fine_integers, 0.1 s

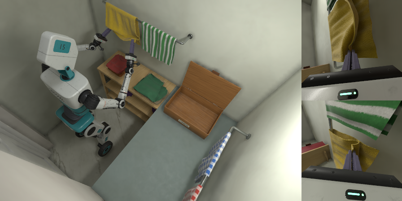R 684 -94 1221, 70 39 60, 65 0 -76, 3. L 688 166 1224, 70 -38 60, 65 0 -76, 3. Base. Camera -247 -922 2303, 43 27 -86, 60 -80 5
68365,-9366,122127,-9341,3549,-12773,348,68810,16607,122406,-3834,9744,-16133,305,0,0,0

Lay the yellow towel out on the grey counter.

67709,-10030,125478,-9714,4055,-12493,508,67882,16104,125661,-4323,10241,-16072,0,17,0,0
